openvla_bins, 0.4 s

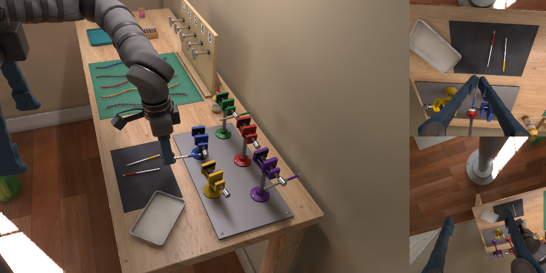R -262 -7 466, -4 75 66, -24 -65 72, 124. L -94 54 849, 7 73 68, -24 -65 73, 4. Camera 677, 4 -75 -66

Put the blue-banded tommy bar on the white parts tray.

128 128 128 128 128 128 255 114 128 94 129 98 102 0
